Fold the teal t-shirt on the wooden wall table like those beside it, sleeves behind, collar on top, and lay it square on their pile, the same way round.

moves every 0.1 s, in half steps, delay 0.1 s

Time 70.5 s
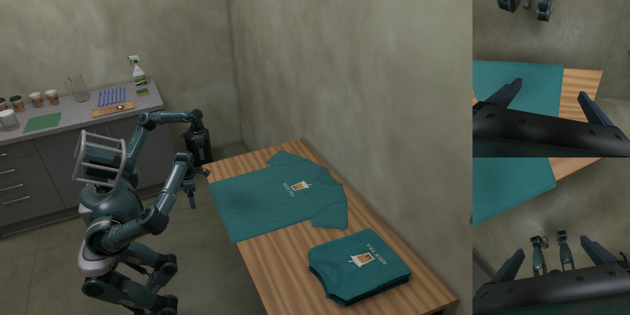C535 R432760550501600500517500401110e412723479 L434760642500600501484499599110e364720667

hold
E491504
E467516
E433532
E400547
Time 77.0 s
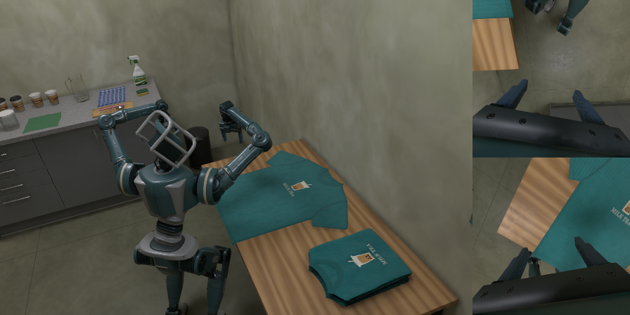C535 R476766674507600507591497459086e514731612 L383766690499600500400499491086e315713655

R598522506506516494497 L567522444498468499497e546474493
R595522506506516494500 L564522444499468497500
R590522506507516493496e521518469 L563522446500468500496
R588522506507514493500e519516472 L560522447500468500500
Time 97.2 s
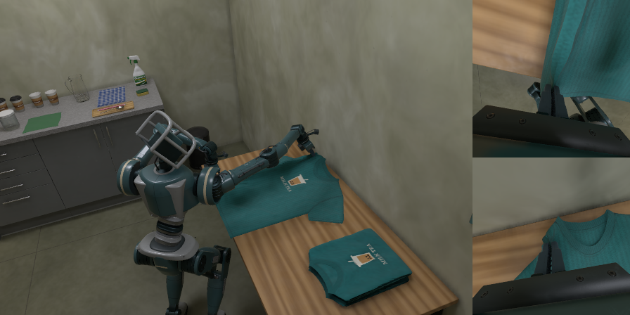C535 R587804686544588516534500406004e522757614 L446806636499600500534500406004e379742670

R500476500e500474500 L500476500e500474500
R500464500e500464500 L498466499e500464500
R500456500e500458500 L498456499e500458500
R500446500e500452500 L500446500e498452499
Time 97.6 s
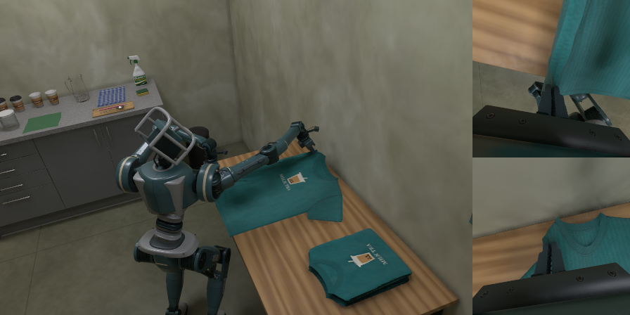C535 R587799686544588516534500406004e522752614 L446800636499600500534500406004e379737670

R500446500e499454502 L500448500e498454499
R500458500e499460502 L500458500e500460500
R500462500e500460500 L499462502e500460500
R500464500e500460500 L500464500e500460500
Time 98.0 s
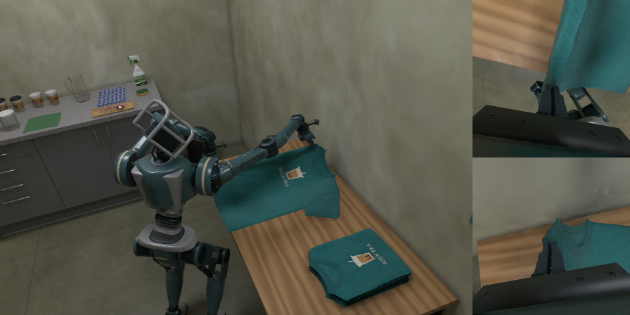C535 R587788686544588516534500406004e521742614 L446790636499600500534500406004e379727670

R500460500e500460500 L500462500e500460500
R500462500e500462500 L500462500e500462500
R500464500e500464500 L500464500e499464502
R500462500e500464500 L500462500e499462502
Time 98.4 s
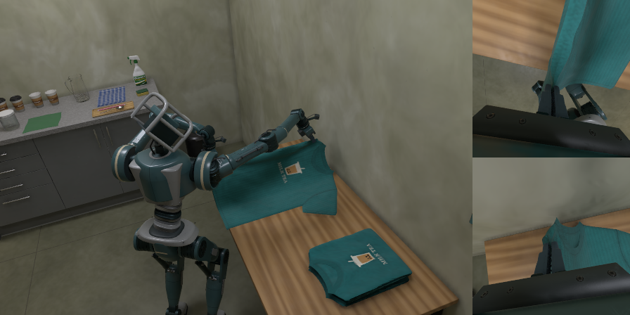C535 R587779686544588516534500406004e521732614 L447780636499600500534500406004e379717670

R500460500e500462500 L500460500e499460502
R500458500e500458500 L498458499e499458502
R500456500e499456502 L498456499e500456500
R500460500e500458500 L500460500e500458500
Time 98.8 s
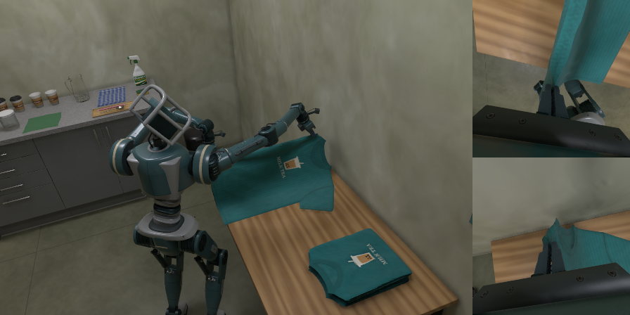C535 R587771686544588516534500406004e521725614 L446772636499600500534500406004e379710670

R500460500e500460500 L500460500e500460500
R502464501e500462500 L500464500e500462500
R500472500e500464500 L500472500e501464503
R500484500 L500486500
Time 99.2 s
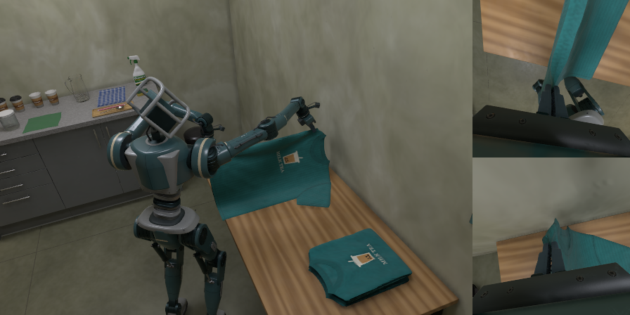C535 R587763686544588516534500406004e521716614 L446764636499600500534500406004e379702670

hold
L500498500
R500494500 L500494500
R500492500e500492500 L500492500e499492502
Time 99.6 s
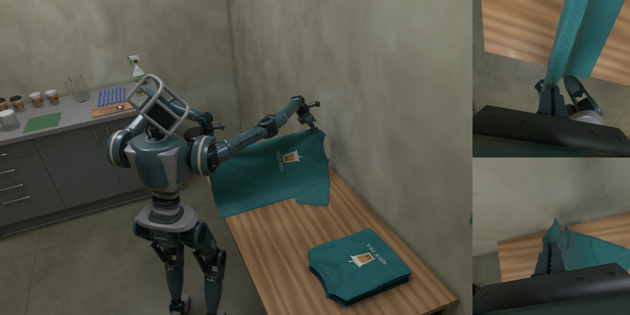C535 R587762686544588516534500406004e522714614 L447763636499600500534500406004e379699670

R500492500 L500492500
R500492500 L500492500
R500492500e500492500 L498492499e497492501
R500488500e499488502 L500488500e496486502
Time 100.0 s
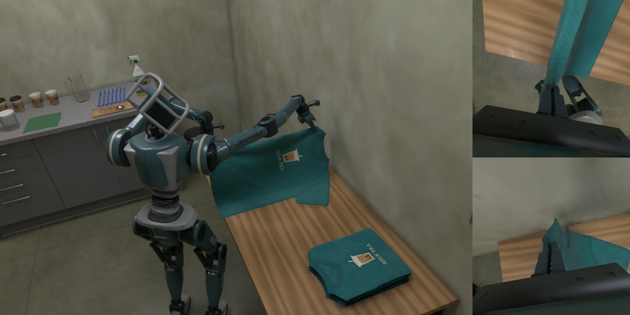C535 R587760686544588516534500406004e522712614 L447761636499600500534500406004e379697670

R500488500e499490502 L500490500e499488502
R500492500e500492500 L500492500e500490500
R500492500e500490500 L500492500e500490500
R500492500e500490500 L500490500
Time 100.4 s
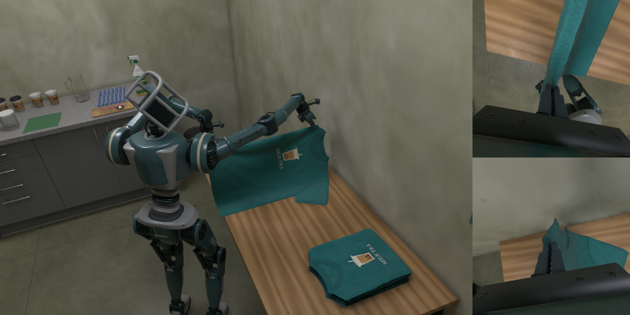C535 R587758686544588516534500406004e522710614 L447760636499600500534500406004e379695670

R500490500 L498490499
R500492500e499494502 L498492499e499494502
R500494500 Le499494502
L500496500
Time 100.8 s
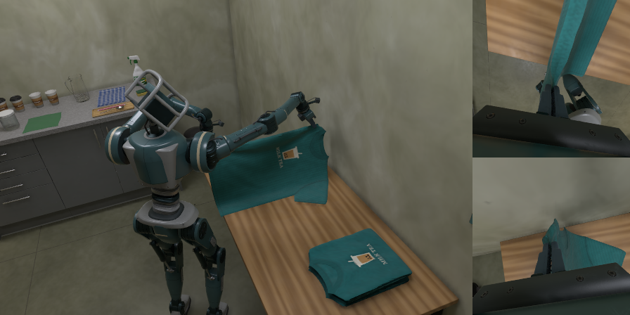C535 R587756686544588516534500406004e522708614 L446758636499600500534500406004e379694670

L500498500
hold
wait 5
R500498500
R500496500 L498498503
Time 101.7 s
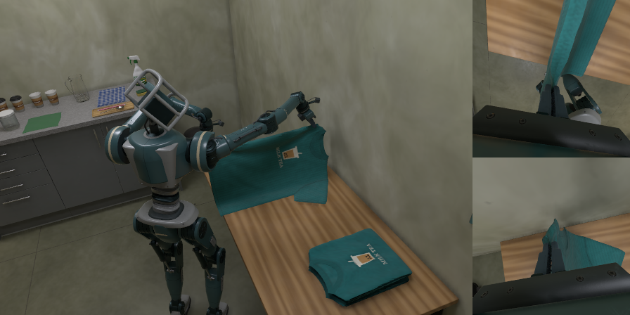C535 R587756686544588516534500406004e522708614 L446758636499600500534500406004e379693670

R497494501 L495494504
R494490501503502499500 L491490506503502499500
R493486503 L488486511504502501500
R489482502504502501500 L484482516503502502500
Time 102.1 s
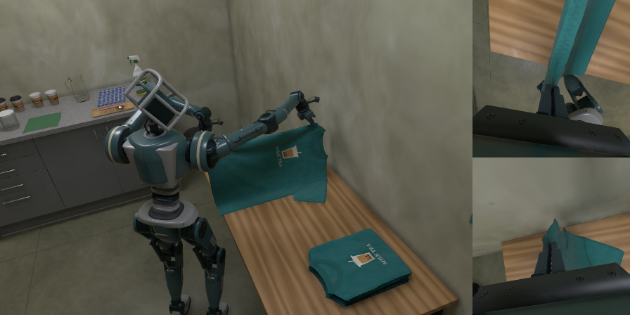C535 R586754686544588516533501406004e522707613 L445756638500600501533501406004e378692671

R485478504505504503500 L478478522505504503500
R482474505506506502500 L473474525506504502500
R478468507506504502500 L471468529508504503500
R478464504508506503500 L468464534509506504500
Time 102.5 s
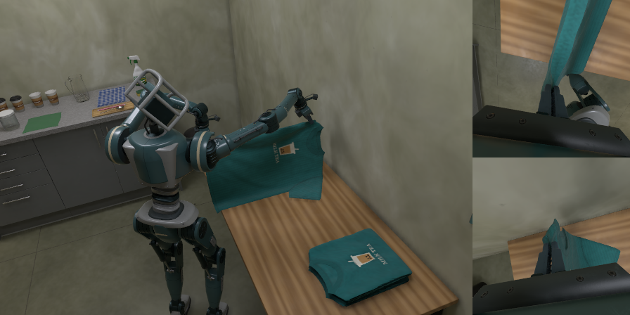C535 R582749687543588519530505405004e523704610 L440750643498600505530506405004e372689672

R475462505509506504500 L465460537509508504500
R471458507511508502500 L459456542509508504500
R467454509511508502500 L454452546512508503500
R464450510512508503500 L452452550512508503500
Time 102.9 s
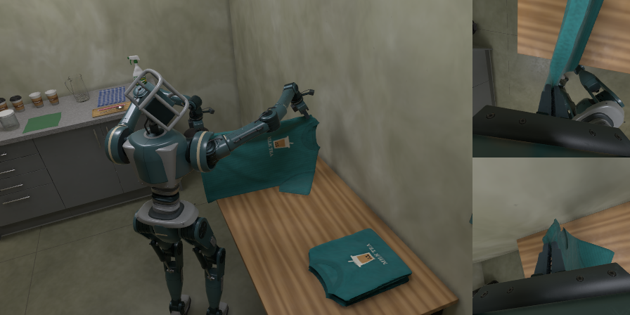C535 R576740689543588523524513404004e524700607 L431741652496599513524514404004e363683673

R463450509513508502500 L452450550512508503500
R463450509513510502500 L451450551514508505500
R463452509512510503500 L453450552515508503500
R463452509512508503500 L453452552513508502500
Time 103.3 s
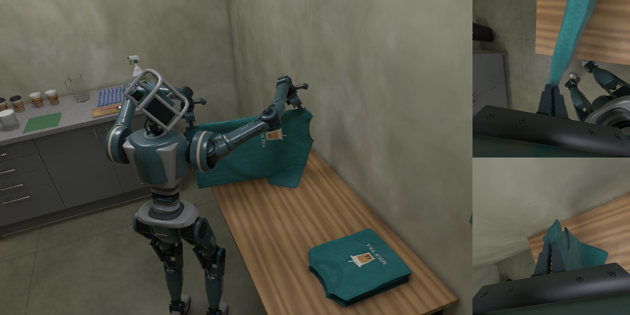C535 R568730690543586528519522404004e524698604 L422731662495598521519522404004e354680673

R463454509513508502500 L453452552512510503500
R461454508513510502500 L453454552514510505500
R461454508513510502500 L454454551515508503500e447484489
R460456509512508501500 L454456551513508502500e444474479
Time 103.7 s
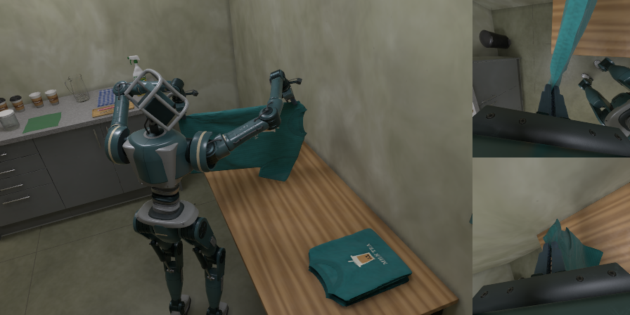C535 R560720692543584533512531406004e524694602 L412721673496595531512531406004e342677672

R460456509512508501500 L455456552513508502500e444474476
R459458506513508502500 L455456552513508502500e446488483
R459460506514510500500 L455458552513508502500e450498488
R460462509513510499500 L455460552513510502500e452502489
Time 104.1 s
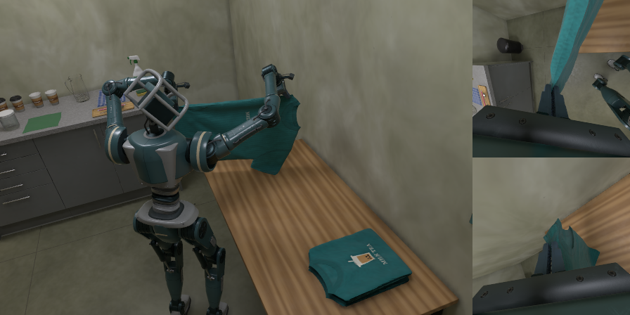C535 R551711693545581538506540409004e523691601 L402712684497592540506540409004e330673668

R458460508512508501500 L457460553514508500500
R458462508512508501500 L457462553514508500500
R458462508514510500500 L457462553514508500500
R458466508513510499500 L457464553514508500500
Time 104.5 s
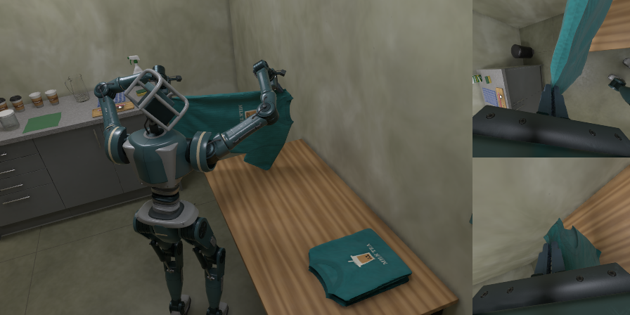C535 R542702695547577543500549413004e522688601 L393703696500587549499549413004e320674666

R457466507513508499500 L457466553514508500500
R456466509513508499500 L458466551514510500500
R457468507513510499500 L458468551514510500500
R458472508513510499500e487478505 L458470551513508499500
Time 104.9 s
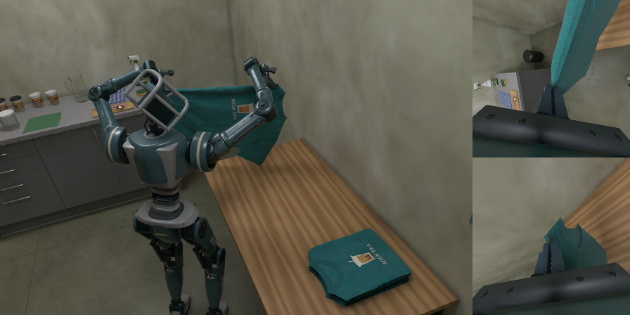C535 R532695696551573547494557418004e520685603 L384696707504582557494557418004e312677664

R456472509514508497500 L459472554513508499500
R456472509514508497500 L460472552513508499500
R456474509513508499500 L461474551513508499500
R457478507513510499500 L461478551513508499500
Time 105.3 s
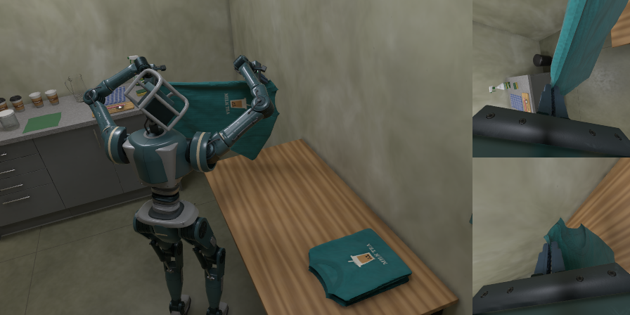C535 R523689698555567550490565425004e517681604 L375690719509576564489565424004e306680662

R457480507511508498500 L463480547514508497500
R461484508511508498500 L465482544513506499500
R465486505509508497500 L469484539511506498500
R471490504509506497500 L474488535508506498500
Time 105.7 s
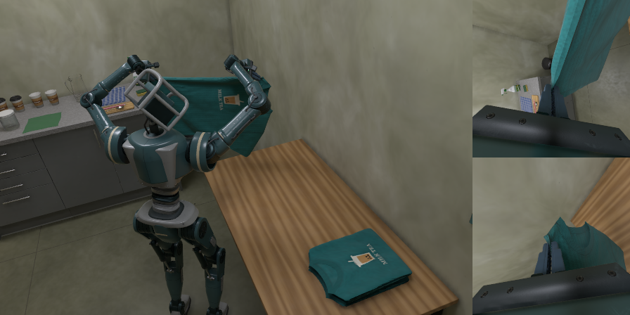C535 R514685700559562552486571431004e514678607 L367686729514570570486571431004e301684661

R472492505508504498500 L477490530508506498500
R478494504506504499500 L480494525508504498500
R481494504506504499500 L483496522507504500500
R484496502506504499500 L485496519506502499500
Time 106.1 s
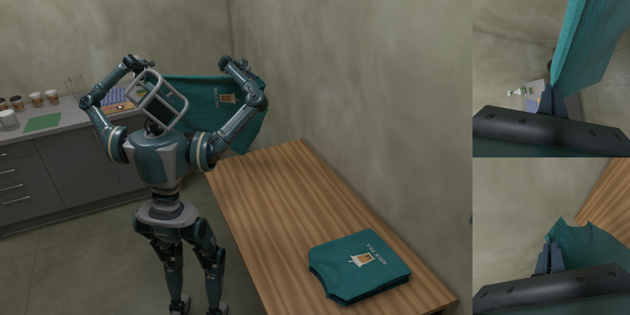C535 R507684701561558553485575436004e511676610 L362684736518566573484575436004e298687660

R487498501504504498500 L490496515504502498500
R492500502 L494498508
L497500505
R500500500 L498500503502500501500
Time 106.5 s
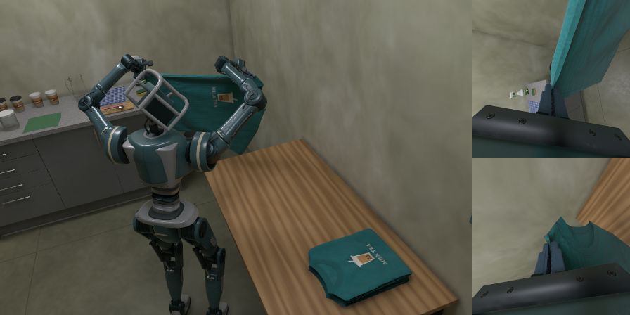C535 R505683701563557553484576437004e510675611 L361683738519564574484576438004e297688660

hold
L498500499
hold
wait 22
B500501498
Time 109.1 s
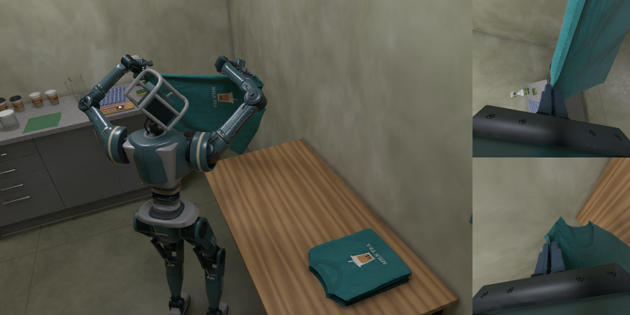C535 R505683701563557553484576437004e510675611 L361683738519564574484577438004e297688660

B501502492
B503504482
B505506472
B507509463
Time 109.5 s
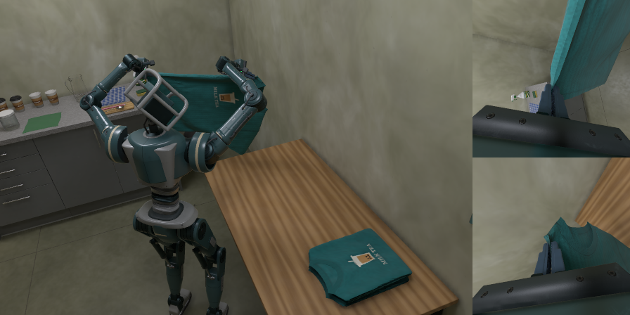C535 R509683698564557551482576438004e510675609 L365683740522564574482577439004e298688664

B509511454
B510512446
B511513439
B513515433
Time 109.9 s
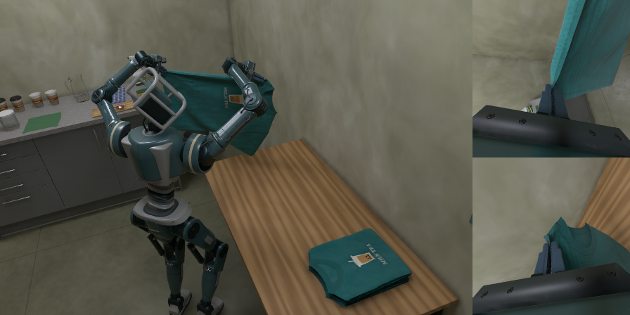C535 R521683685571557541473576441004e510675598 L386684748532564570473577442004e307688680

B514517427
B515517423
B515517421
B515518420
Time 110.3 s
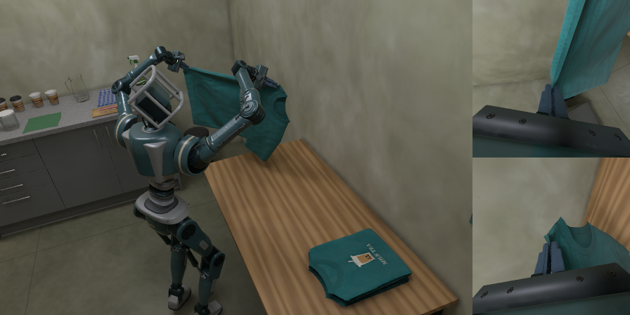C535 R538683660579557522460576450004e505675576 L423684755549564559459577451004e333688711

B515518419
B515518420
B515517423
B514516426
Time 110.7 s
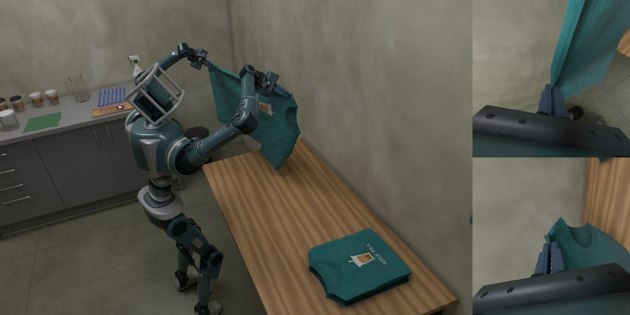C535 R547683635582557505450576459004e498675563 L455683752560564548450577460004e353688726

L500500500500500500500 B513515431
B512514437
B511513444
L498498500 B509511451
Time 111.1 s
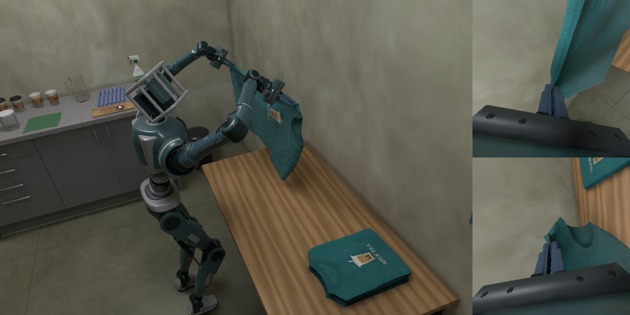C535 R551683610582557488443576470004e488675549 L484684744568564535443577471004e381688739

B507509460
B505507469
B504505479
B502503489
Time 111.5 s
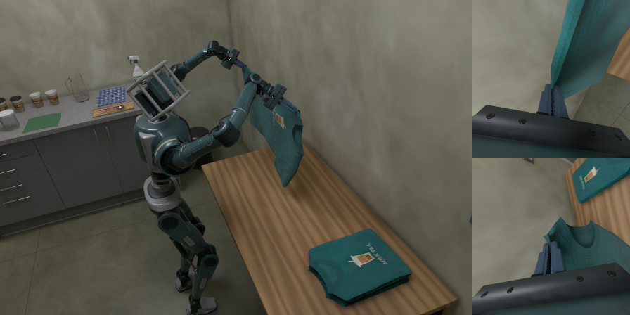C535 R551683596580557479440576477004e480675542 L500683737572564527440577478004e398688744

hold
hold
hold
hold
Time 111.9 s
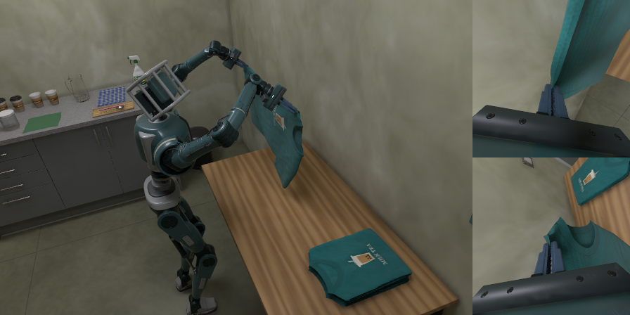C535 R551683595579557478439576478004e479675541 L501683736572564526440577478004e401688745

hold
R500500500
hold
E508496
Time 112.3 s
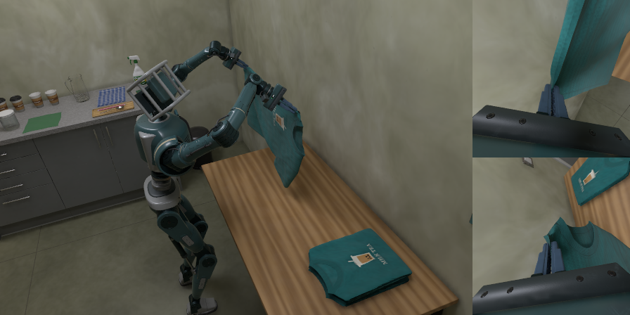C535 R551683595579557478439576478004e479675541 L501683736572564526440577478004e401688745

E531484
E565468
E597452
E616442
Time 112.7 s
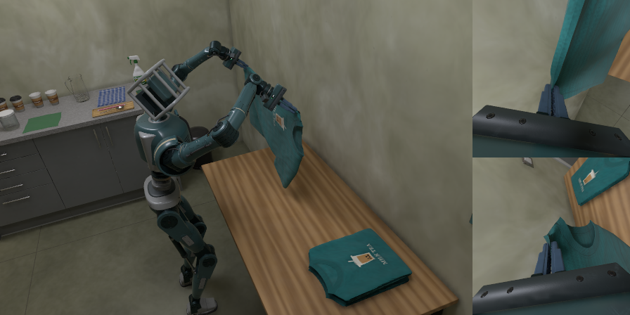C535 R551683595579557478439576478004e479675541 L501683736572564526440577479004e401688745

E617441
E601450
E568466
hold
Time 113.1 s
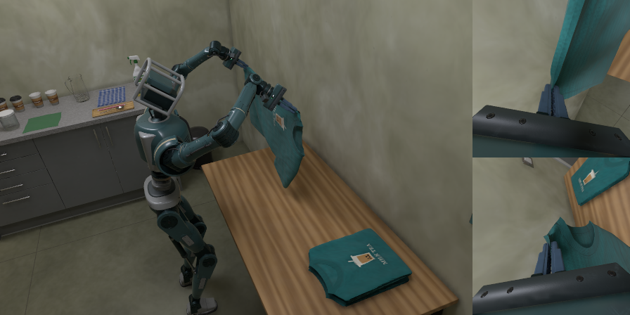C535 R551683595579557478439576478004e479675541 L501683736572564526440577479004e401688745

hold
hold
hold
hold
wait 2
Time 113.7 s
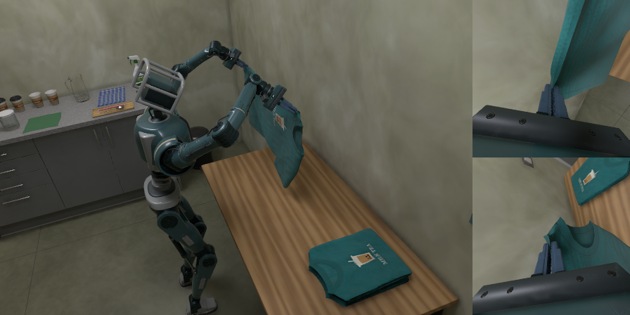C535 R551683595579557478439576478004e479675541 L501683736572564526440577479004e401688745

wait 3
R499500502 L503500503
R501498504503502497500 L506500506
R508498507 L512500508501500496500
R518500508502500494500 L519500511502500494500
R528502510503500492500 L528500512503500492500
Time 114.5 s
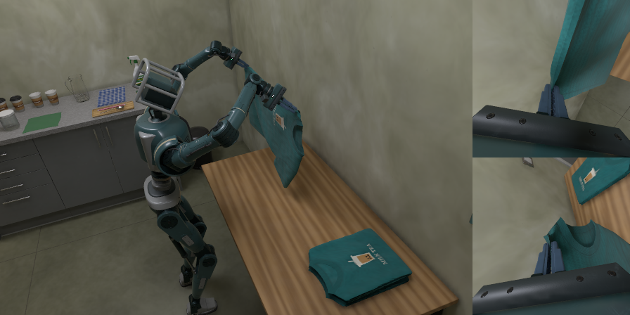C535 R552683596580556478440578479004e480675542 L503683737573563526441578479004e402688745

R537502511503500491500 L534500512505500491500
R542500513504500489500 L542500515506500489500
R546498514503500486500 L547500516504500489500
R549500517503500486500 L549498517505500487500
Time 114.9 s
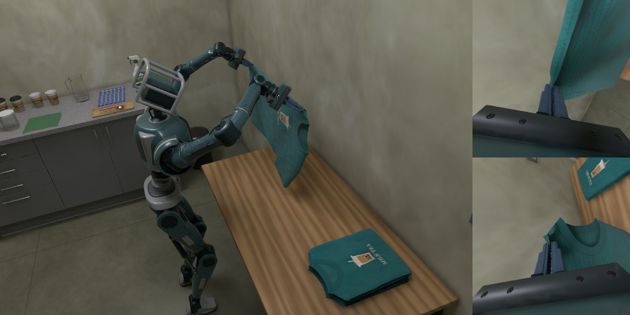C535 R559683599583551480445582481004e481676545 L510684740577558527445581481004e404689744

R553500518505500487500 L551500518505500485500
R554500517505500487500 L550500520505500485500
R550500515505500487500 L548500519505500487500
R548500515505500487500 L547498518507500487500
